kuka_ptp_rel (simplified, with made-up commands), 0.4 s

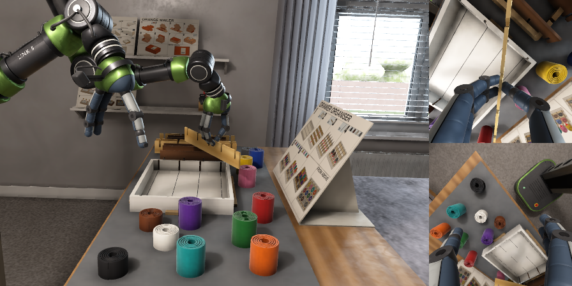R joints -3 -10 134 -24 -91 -149, 416 -246 243, 0 0 -100, -82 58 0, 126, tips 0 -75 146, 12 74 147, -12 74 147. L joints -13 20 82 -28 -77 -134, 617 147 144, -7 1 -100, 83 55 -5, 0, tips 0 8 145, 12 -8 146, -12 -8 146. Torso joints 738. Base. Camera 607 -985 415, 1 97 -24, 100 0 4

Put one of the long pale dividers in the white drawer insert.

L: PTP_REL {A1 -3.39, A2 3.00, A3 -4.53, A4 6.34, A5 5.08, A6 -11.19}
